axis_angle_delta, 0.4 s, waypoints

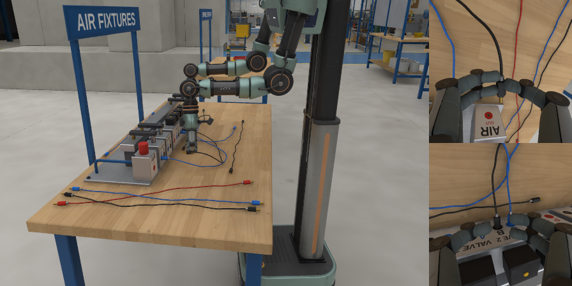R 476 -158 91, 4 29 -96, 16 94 30, 23, tips 0 -21 129, 12 20 131, -12 20 131. L 444 271 95, -2 24 -97, -7 97 24, 4, tips 0 12 129, 12 -8 131, -12 -10 131. Base. Camera 379 1412 584, -1 -93 -37, -100 2 -1

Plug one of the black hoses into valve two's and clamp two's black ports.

right position: 0.0 0.0 0.0; gripper: 2.3; thumb: 0.0 0.0 0.0; index: 0.0 0.0 0.0; middle: 0.0 0.1 0.0
left position: 0.0 0.0 0.0; gripper: 0.0; thumb: 0.0 -2.5 -2.1; index: 0.0 2.2 -1.5; middle: 0.0 2.3 -1.6
base: 0.1 0.0 -4.1
